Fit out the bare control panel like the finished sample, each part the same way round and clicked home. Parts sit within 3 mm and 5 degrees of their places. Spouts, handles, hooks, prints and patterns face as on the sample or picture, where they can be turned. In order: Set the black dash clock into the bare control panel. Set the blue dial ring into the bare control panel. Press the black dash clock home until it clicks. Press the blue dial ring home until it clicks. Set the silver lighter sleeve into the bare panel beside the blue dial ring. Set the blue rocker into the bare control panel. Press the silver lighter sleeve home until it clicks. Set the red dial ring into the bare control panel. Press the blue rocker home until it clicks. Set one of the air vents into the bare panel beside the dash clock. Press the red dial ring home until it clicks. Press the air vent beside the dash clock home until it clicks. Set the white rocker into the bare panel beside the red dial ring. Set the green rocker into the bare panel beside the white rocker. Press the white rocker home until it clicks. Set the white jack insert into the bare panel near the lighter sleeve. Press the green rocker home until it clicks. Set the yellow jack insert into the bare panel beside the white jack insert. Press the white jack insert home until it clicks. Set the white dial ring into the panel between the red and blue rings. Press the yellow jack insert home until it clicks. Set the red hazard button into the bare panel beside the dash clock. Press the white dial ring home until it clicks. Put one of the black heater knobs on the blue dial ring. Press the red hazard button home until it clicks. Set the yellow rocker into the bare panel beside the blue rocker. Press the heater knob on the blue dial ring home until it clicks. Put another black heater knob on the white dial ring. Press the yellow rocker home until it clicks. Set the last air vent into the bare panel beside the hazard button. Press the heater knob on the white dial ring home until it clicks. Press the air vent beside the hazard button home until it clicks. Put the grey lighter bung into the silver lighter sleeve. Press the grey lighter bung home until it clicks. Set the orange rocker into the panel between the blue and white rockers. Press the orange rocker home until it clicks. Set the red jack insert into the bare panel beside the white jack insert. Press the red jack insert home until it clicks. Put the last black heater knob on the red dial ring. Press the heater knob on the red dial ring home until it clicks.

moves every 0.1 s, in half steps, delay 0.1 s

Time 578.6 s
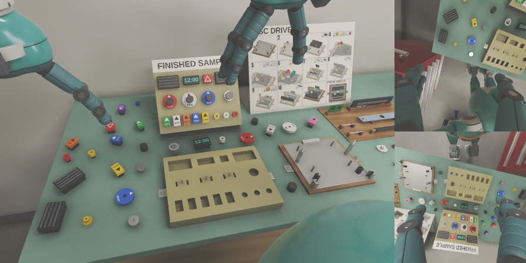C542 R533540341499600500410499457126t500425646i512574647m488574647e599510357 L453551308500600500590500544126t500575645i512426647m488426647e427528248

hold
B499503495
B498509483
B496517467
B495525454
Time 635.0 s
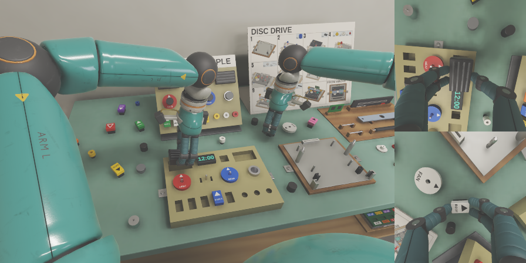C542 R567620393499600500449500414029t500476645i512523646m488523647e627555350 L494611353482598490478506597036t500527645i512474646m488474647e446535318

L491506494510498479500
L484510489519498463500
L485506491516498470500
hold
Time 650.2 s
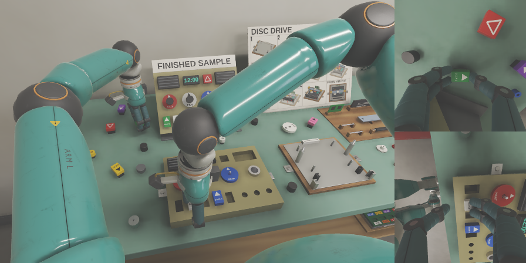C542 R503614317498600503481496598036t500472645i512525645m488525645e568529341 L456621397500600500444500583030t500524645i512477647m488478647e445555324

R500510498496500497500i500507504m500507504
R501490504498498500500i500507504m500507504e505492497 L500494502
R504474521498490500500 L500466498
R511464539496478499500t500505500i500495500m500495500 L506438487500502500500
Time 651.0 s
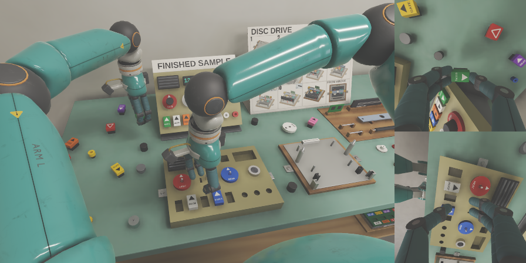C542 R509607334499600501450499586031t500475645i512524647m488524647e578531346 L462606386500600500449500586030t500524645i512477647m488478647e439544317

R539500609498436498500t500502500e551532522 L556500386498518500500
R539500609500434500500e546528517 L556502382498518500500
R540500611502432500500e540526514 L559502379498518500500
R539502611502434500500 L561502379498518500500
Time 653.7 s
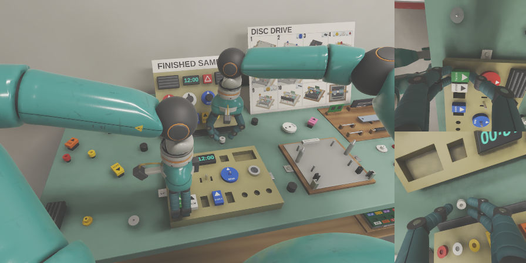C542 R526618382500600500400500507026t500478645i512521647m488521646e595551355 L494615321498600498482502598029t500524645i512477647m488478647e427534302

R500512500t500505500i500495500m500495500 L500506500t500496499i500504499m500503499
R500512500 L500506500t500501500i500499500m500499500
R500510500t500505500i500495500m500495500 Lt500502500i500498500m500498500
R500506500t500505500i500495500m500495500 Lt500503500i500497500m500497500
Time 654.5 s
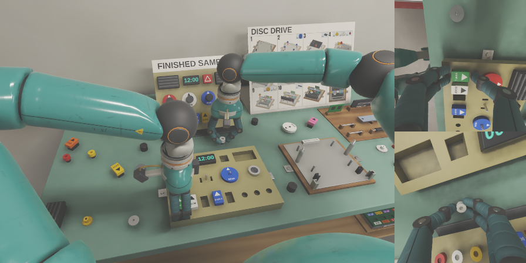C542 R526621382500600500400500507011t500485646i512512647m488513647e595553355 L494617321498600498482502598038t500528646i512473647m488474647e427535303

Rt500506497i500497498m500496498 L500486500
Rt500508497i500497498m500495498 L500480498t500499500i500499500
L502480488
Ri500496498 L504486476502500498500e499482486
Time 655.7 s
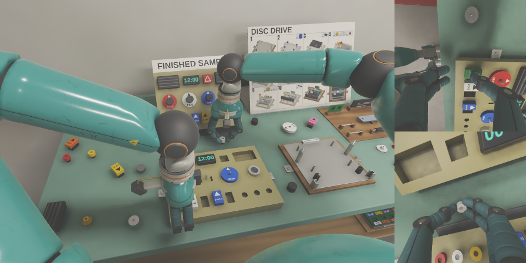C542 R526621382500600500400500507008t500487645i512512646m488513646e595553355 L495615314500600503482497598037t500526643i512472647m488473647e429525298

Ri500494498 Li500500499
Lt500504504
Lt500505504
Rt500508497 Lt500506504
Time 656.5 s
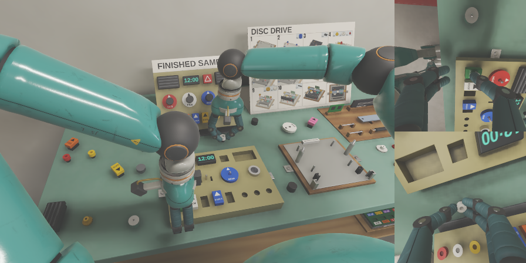C542 R526617381500600500400500507008t500487645i512512646m488513647e595551355 L495614314499600504482496598039t500528647i512472646m488473647e434517295

R523440431e545458488 L468464529496500499500t500495500i500504501m500505500e452524471
R530460404498500502500e554464485 L439472546t500491498i500504500e421568475
R534484390e555474486 L415484564496500499500i500505500m500505500e417586477
R538498383e549480487 L403494572496500501500t500493498i500502500e429586479
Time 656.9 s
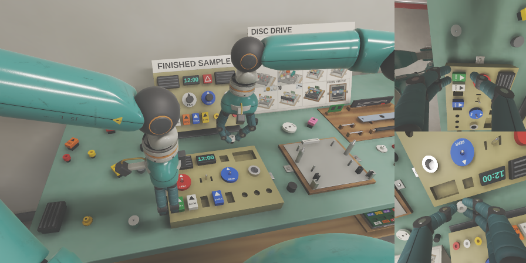C542 R532606365498600500400498507008t500487645i512512646m488513647e604543352 L486608321500600503482498598033t500526647i512475647m488477647e427520289

R538502383e539480487 L401500573496500501500t500498499i500503500e453562479
R537506385498502500500 L401500575
R536512393 L401498575
R524526423 L403500576
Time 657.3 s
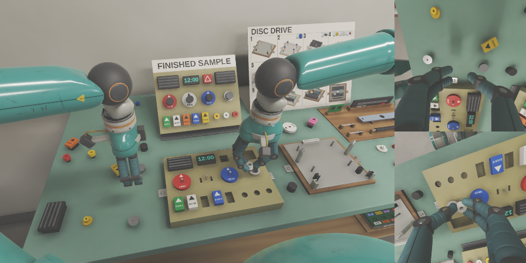C542 R539607340498600500400498507008t500487645i512512646m488513647e613538349 L464607337500600500482501598027t500522645i512478647m488478647e415534284

R515536454 L401502575
R506526479 L402500578
L403500576e508508524
R500502500 L410508571e513506531
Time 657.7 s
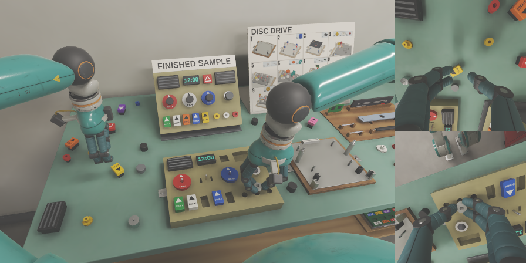C542 R542612331498600500400498507008t500487645i512512646m488513647e614540350 L443608353501600499482501598027t500523645i512479647m488478647e414538285

L419518562
L445532545
L471540525
L490528510
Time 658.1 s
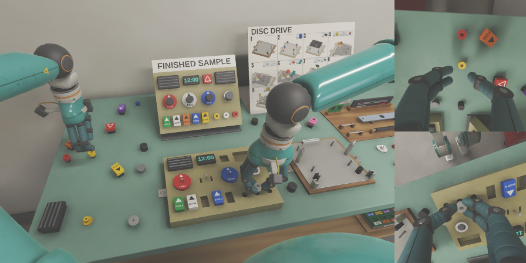C542 R542613331498600499400499507008t500487645i512512646m488513647e614540350 L428613365500600499482501598027t500523645i512479647m488478647e416541292

hold
hold
hold
hold
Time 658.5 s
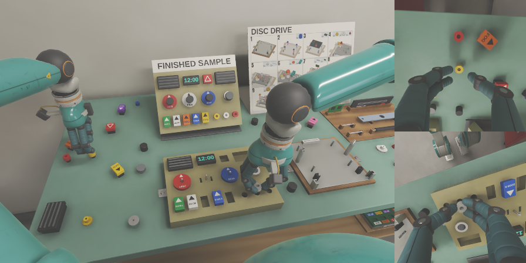C542 R542613331498600499400498507008t500487645i512512646m488513647e614540350 L427615365500600500482500598027t500523645i512479647m488478647e416542293

R500500498502500500500 L500504500
R503504496504500501500 L500508500
R505506497 L500512500
R504506499502500500500 L500512500
R502504500m500492497 L498512500
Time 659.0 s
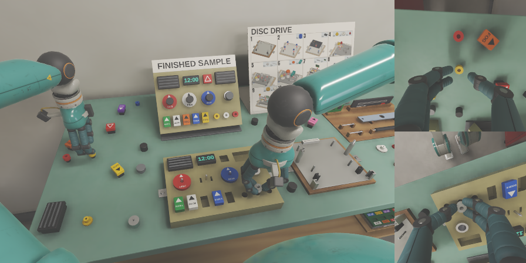C542 R543613331498600501400498507008t500487645i512512646m488513647e614540350 L427616365500600500482500598027t500523645i512479647m488478647e416543293

R500504500 L498512500
L500512500
R500504500 L500510500
R500506500 L500512500
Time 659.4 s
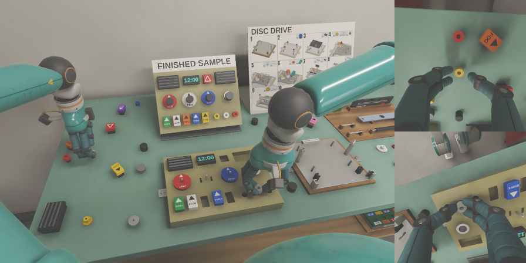C542 R543614331498600501400498507008t500487645i512512646m488512647e614540350 L427619365500600500482500598027t500523645i512479647m488478647e416544293

R500508500t500506498i500495498m500494497 L500512500t500497500i500503500m500504500
R500506500t500502499i500498499m500498499 L500512500t500495500i500505500m500505500
R500504500t500499500i500501500m500501500 L500512500m500505500
Rt500498500i500502500m500502500 L500508500t500495500i500505500m500505500
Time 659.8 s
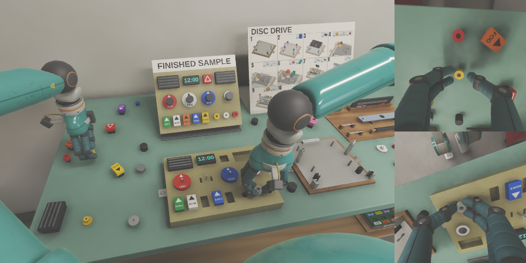C542 R543615331498600501400498507009t500486645i512512646m488512646e613541350 L427621365500600500482500598022t500520645i512481647m488481647e416545294

Rt500497500i500503500m500503500 Lt500495500i500505500m500505500
Ri500503500m500503500 Lt500495500i500505500m500506500
Lt500495500i500505500m500506500
Ri500502500m500502500 Lt500499500i500501500m500501500
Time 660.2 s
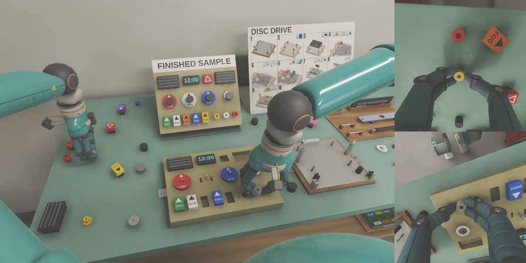C542 R543616331498600501400498507014t500483645i512515646m488515646e613541350 L427622365500600500482500598012t500515646i512486647m488486647e416545294

R500494500t500499500i500502500 Lt500496498i500503498m500503498
R500486500 L500502500t500492496i500506497m500506497
R496482501e499482494 Lt500490496i500507497m500507497
R490482500e491486496 Lt500491496
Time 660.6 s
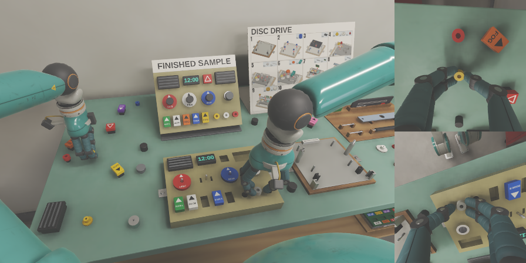C542 R543614331498600501400498507017t500482645i512517646m488517646e614540350 L427623365500600500482500598010t500514645i512487646m488488647e416545294

R482488501498500498500e479494502 Li500507497m500507497
R473496501497500495500e466498506
R473506501
R486516499
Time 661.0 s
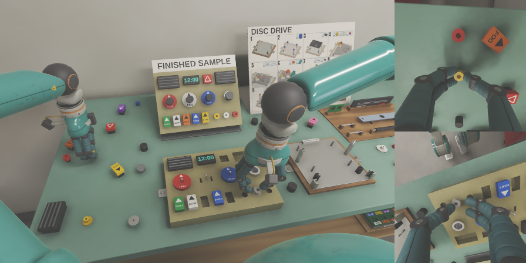C542 R539612331500600500400499508018t500482645i512517646m488517646e609538350 L427623365500600500482500598008t500513645i512488646m488488646e416545294

R500524498
R507528497
R505528497t500498501
Rt500496503
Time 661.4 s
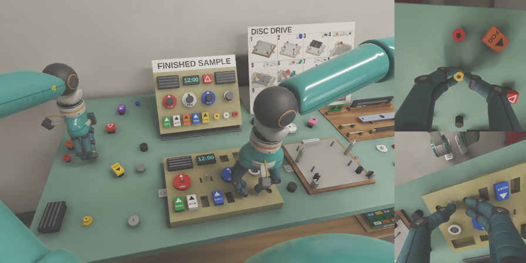C542 R538614331500600501400500508015t500485643i512517646m488517646e607539351 L427622365500600500482500598008t500513645i512488646m488488646e416545294

R500524498t500494504
Rt500494505
Rt500493505
Rt500492506
Rt500491506
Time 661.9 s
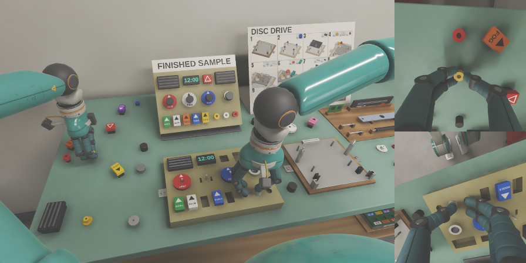C542 R538614331501600501400501508015t500485643i512517646m488517646e607540351 L427623365500600500482500598008t500513645i512488646m488488646e416545294

R500516498t500490506 L500486502
R502500500500500500500t500489505 L502458502
R509484508 L515432497e504470489
R518468522500498502500t500490503 L535418488e506462487
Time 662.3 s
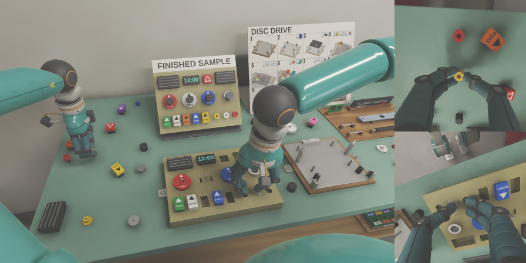C542 R538613331501600500400501507017t500483646i512517646m488517646e607539351 L427619365500600500482500598008t500513645i512488646m488488646e416544293

R532466545500494502500t500494499i500507500m500507500 L565428477498500500500
R550478572500492502500t500491497i500515500m500515500 L593458468
R561490590500492502500t500489497i500518500m500518500e575512481 L609484463
R565496597500490500500e571514481 L617496461
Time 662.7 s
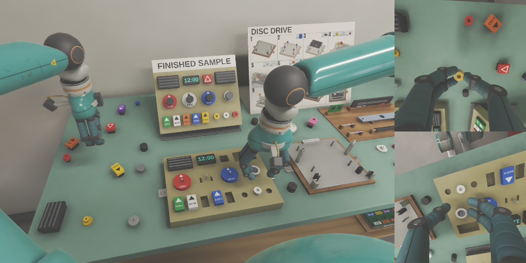C542 R545608340501600500400501504034t500471647i512523646m488523647e617539349 L440605361500600500482500598008t500513645i512488646m488488646e417537291

R565498597500490500500e561514481 L619500461
R567500598500490500500 L619502461
R567502598502490500500 L617500461e535476531
R567502600502490500500 L617500461e542472534
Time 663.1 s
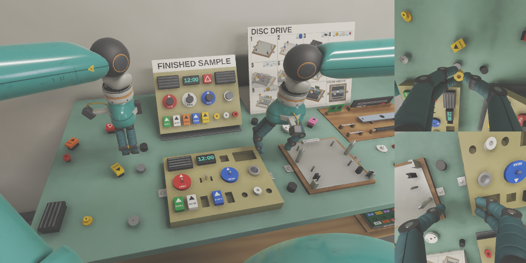C542 R559607361500600499400500497056t500463646i512536646m488536646e631542344 L465604352499600500482500598008t500513645i512488646m488488646e421533294

R567500600500490498500 L619500461e552472540
R565500597500490498500 L619502461e557476543
R564504595502490500500 L617500461e565476545
R561510589502490500500 L615500458e573476544
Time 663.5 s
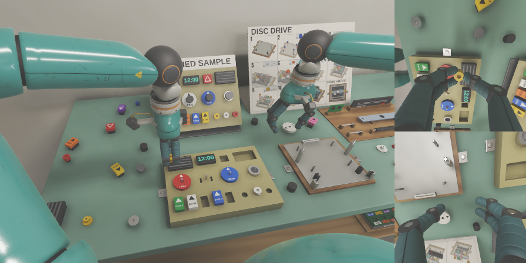C542 R574607382500600499401500490056t500463646i512536646m488536646e636545343 L491604344499600500482500598008t500513645i512488646m488488646e432527302

R550520572502492500500 L619500459e583476544
R530534546 L619502461e590478541
R514532523502498498500 L610508463
R505516507 L600520466
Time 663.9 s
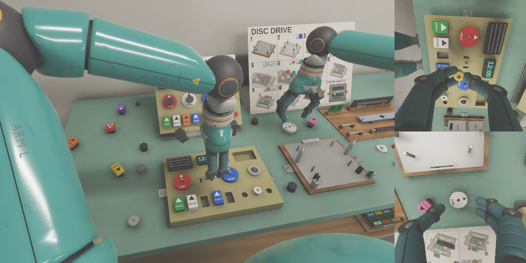C542 R585611398499600499401499485056t500463646i512536646m488536646e636549344 L516604335499600499482500598008t500513645i512488646m488488646e450522312

L576534473
L546544484
L517540495
L504522499
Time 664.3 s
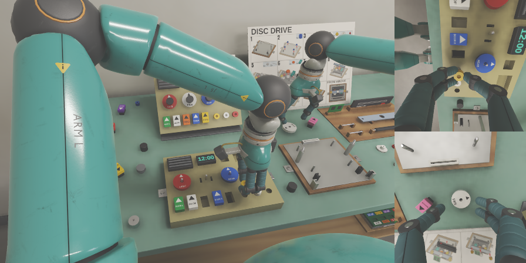C542 R585613399500600500401500484056t500463646i512536646m488536646e636550344 L533611330499600499482500598008t500513645i512488646m488488646e466522318

hold
hold
hold
hold
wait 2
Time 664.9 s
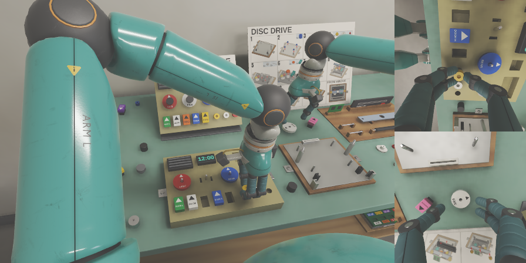C542 R585613399500600500401500484056t500463646i512536646m488536646e636550344 L534614329500600499482501598008t500513645i512488646m488488646e467523319

R500504500
R500508500 L500502500500498502500
R500512500 L500504498
R502512498 L500504498
R502512498 L500504500
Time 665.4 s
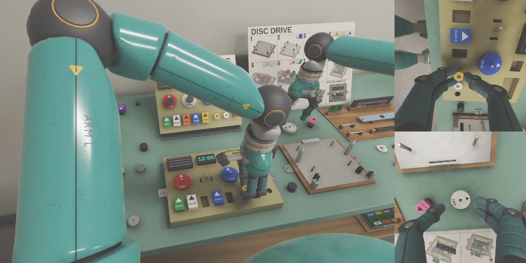C542 R585615399500600500401500484056t500463646i512536646m488536646e636551345 L534614329499600499481501598008t500513645i512488646m488488646e467523320

R500510500 L500504500
R500512500 L500504500
R500512500500500502500 L500504500
R500512500 L500504500
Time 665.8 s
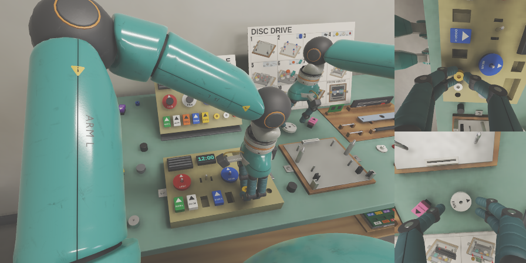C542 R585617398500600500401500484056t500463646i512536646m488536646e636552345 L534615329499600499481501598008t500513645i512488646m488488646e468524320

R500512500 L500504500
R500512500 L500506500
R500510500t500503500i500498500m500498500 L500508500t500492497i500505499m500506498
R500510500t500505500i500495500m500495500 Lt500497499i500502499m500502499
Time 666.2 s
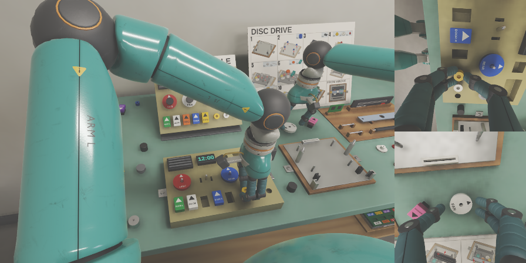C542 R585620398499600500401499484056t500463646i512536646m488536646e636553345 L534616329499600499481501598008t500513645i512488646m488488646e468524320

R500512500t500505500 L500502500t500501500i500499500m500499500
R500512498t500505500i500495500m500495500 L500502500t500502500i500499500m500498500
R500508498t500505500i500495500m500495500 Lt500503500i500497500m500497500
Rt500505500i500495500m500495500
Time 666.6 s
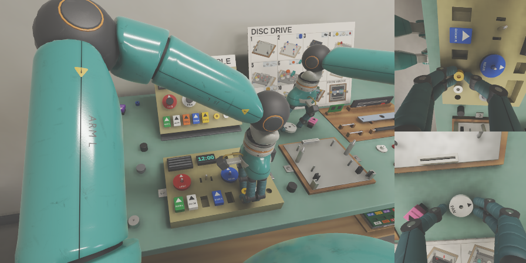C542 R585622398500600500401500484047t500468646i512532646m488532647e636554345 L533616329499600499481501598012t500515645i512486646m488486647e468525320

Rt500506500i500495500m500495500
Rt500506500i500495500m500495500 Lt500501500m500498500
Rt500501500i500495500m500501500 Lt500501500i500499500
Rt500504498i500498499m500497499 L500492500t500502500
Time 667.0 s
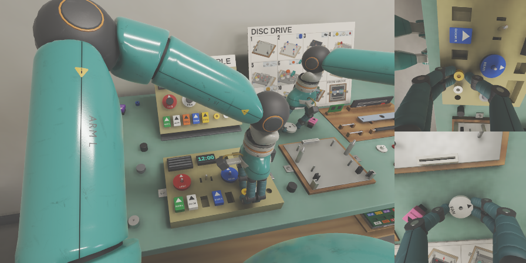C542 R586623398500600500401500484038t500472646i512527647m488528647e636554345 L533617329499600499481501598016t500517645i512484646m488484647e468525320

Rt500508498i500496499m500494499 L500482500i500499500m500499500
Rt500510497i500495498m500492498 L501480494
Rt500508498i500495499m500494499 L503484486
L502490476
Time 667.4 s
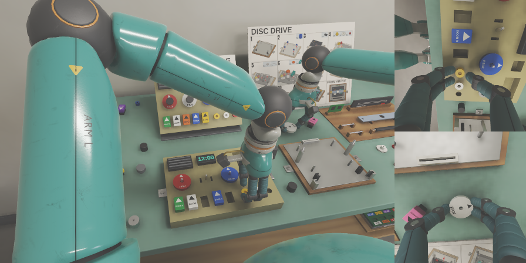C542 R586623398500600500401500484036t500473645i512526646m488528647e636554345 L534613328499600499481501598019t500519645i512483646m488483647e467523320

L503498472500500498500
Rm500493498 L504510480e497508506
L502520490e497524516
Ri500494499 L498528498
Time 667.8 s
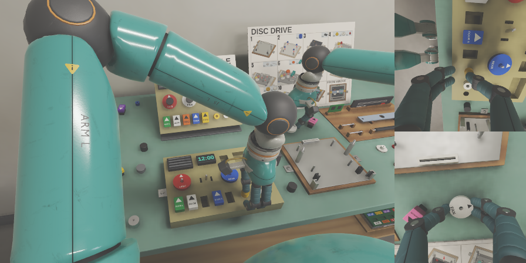C542 R586622398499600500401499484036t500473645i512526646m488528647e636554345 L534614324500600500481500598019t500518645i512483646m488483647e467523319

Rt500508498 L496532497t500501501
L497532495
R500500502 Lt500503503
Rt500509498m500493499 Lt500504504
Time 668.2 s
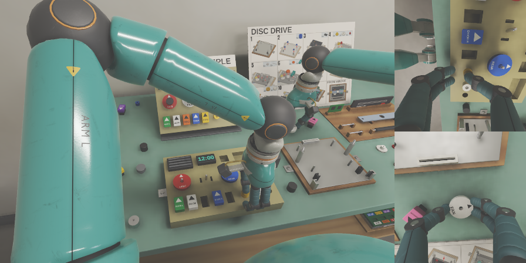C542 R586623398500600500401500484036t500473645i512526646m488527646e636554345 L534615324500600502481498598016t500516643i512483646m488483647e467524320

R500500502 Lt500505505
Rm500492498
Lt500506505
R500498502t500509497i500493498 L497528493t500507505
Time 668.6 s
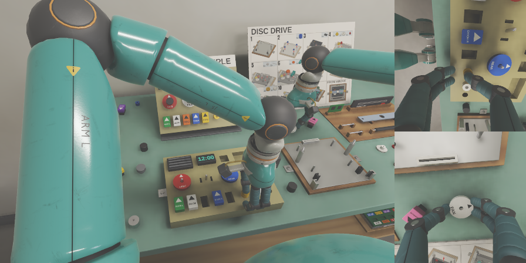C542 R585623398500600500401500484036t500474646i512526647m488528647e636554345 L534615324500600503481497598016t500516644i512483646m488483647e467524320

R498474500 L498512498496502501500
R494446497498504500500 L498492502498500500500t500508505
R475432481498518498500 L486476512
R448432462500536498500e482458499 L469464523496500499500t500505501i500498500m500498500
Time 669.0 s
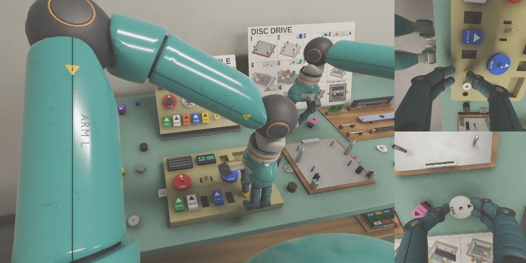C542 R585615397500600499401500487036t500473645i512526646m488527646e636552345 L534613325500600503481497598022t500521648i512483646m488483647e467523320

R423454441500552498500 L442470540t500507497i500490500m500490500
R411482429500562500500 L417482556i500489500m500489500
R404498425498568500500 L402494567496498501500
R402500423498570500500 L399498571
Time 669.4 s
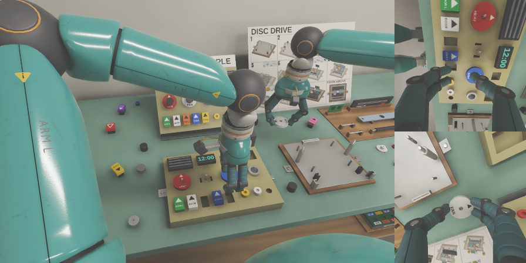C542 R568607384500600500403500526036t500473645i512526646m488527646e631545345 L520608334500600501481499598037t500528646i512474646m488474647e454525316

R402502423500570500500e444478516 L398500569e434520472
R402500423500570500500e436474515 L398500569500498500500e442518471
R404500423500570502500e428476513 L400498569e451520477
R404502423500570502500e425478511 L400500569
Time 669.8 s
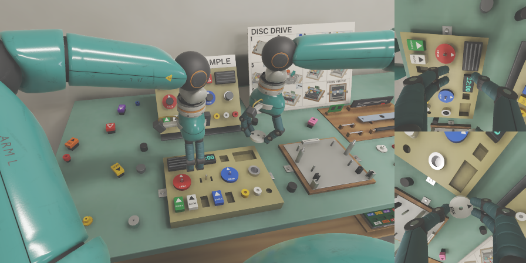C542 R546607368500600500428501570036t500473645i512526646m488527646e619541349 L498607349500600499479501598041t500529646i512472646m488471647e439530310

R404502423500570500500e415478507 L400502569502498502500
R404500423498570500500e406476501 L400502567
R404500425500568502500 L400498569
R409504428500566502500 L402500569
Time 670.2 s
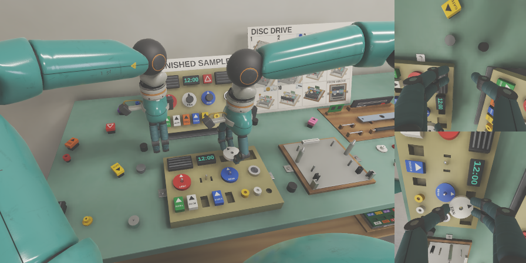C542 R525607352500600499472501596036t500473645i512526646m488527646e601536350 L476608364500600499478501598041t500529646i512472646m488471647e431535307

R429512442500554500500 L402500569502498500500
R450520460500536500500 L400500567
R475514481500518502500 L402500567
L402502567
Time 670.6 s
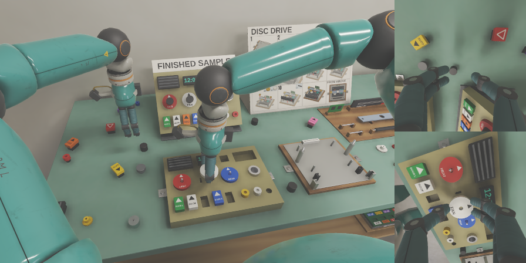C542 R511610341500600500505500600036t500473645i512526646m488527646e584534348 L455608378500600499478501597041t500529646i512472646m488471647e430540308

L409506565500498502500
R502500500500500500500 L418514560
L439528544
L465540526
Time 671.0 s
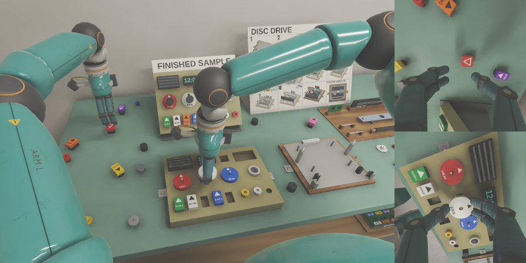C542 R511610340499600500507500600036t500473645i512526646m488527646e583534348 L436610391500600499477501597041t500529646i512472646m488471647e436548316

L486530512
R500500500 L495512505502500500500
hold
L500500500
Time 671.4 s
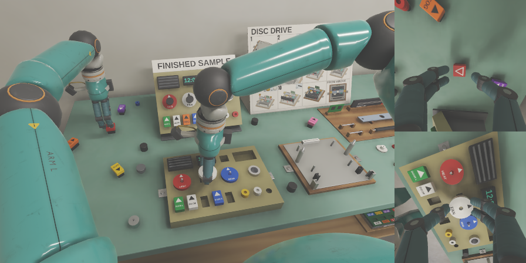C542 R511610340499600500507500600036t500473645i512526646m488527646e583534348 L432615394500600499477501597041t500529646i512472646m488471647e438553320

hold
hold
R498502500 L500502500
R498506502502500500500 L502506500
R495508503504498501500 L502510498
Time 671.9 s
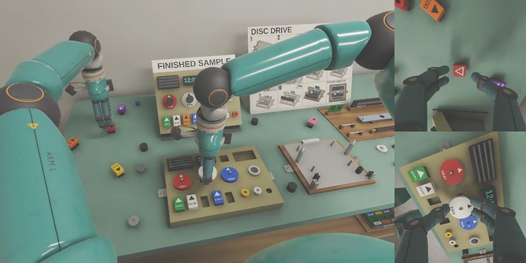C542 R511610340499600500507500600036t500473645i512526646m488527646e583534348 L433615394500600500477500597041t500529646i512472646m488471647e438553320

R498510502 L502510498
R498510500 L500510498502498500500
R500510500 L500512498
R500508500 L500512500
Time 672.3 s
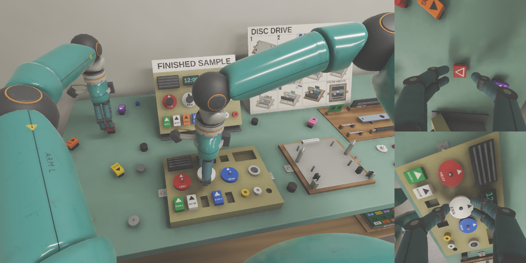C542 R511612341499600501506499600036t500473645i512526646m488527646e582535348 L433617393500600500476500597041t500529646i512472646m488471647e437553319

R500510500 L502512500
R500510500 L502512500
R500510500t500506499i500496499m500495499e492496497 L500512500t500495500i500505500m500505500
R500508500t500501500i500499500m500499500e494496497 L500510500
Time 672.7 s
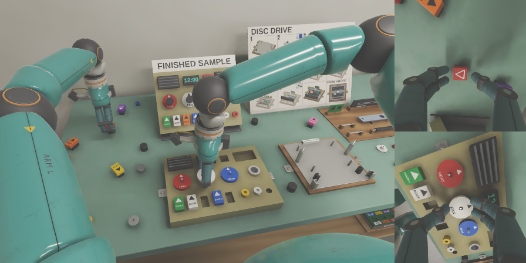C542 R510614341499600501506499600036t500473645i512526646m488527646e582536349 L433620393500600500476500597041t500529646i512472646m488471647e437554319

Rt500499500i500501500m500501500e498500500 L500510500t500495500m500505500
Rt500498500i500503500m500503500 Lt500495500i500505500m500505500
R500500500t500497500i500504500m500504500 Lt500495500i500505500m500505500
Rt500496500i500504500m500504500 Lt500495500m500505500
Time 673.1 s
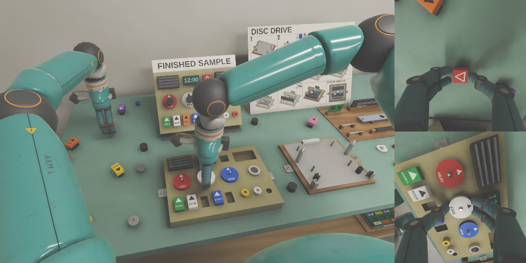C542 R510615341499600501506499600040t500471646i512527646m488529647e581535349 L433621393500600500476500597030t500524646i512477646m488477647e437555319

Rm500502500 Lt500499500i500505500m500505500
Rt500497500i500502500 Lt500497498i500502499m500502499
R500494500 Lt500493497i500504498m500504498
R500488500i500501500 Lt500488496i500506498m500506498
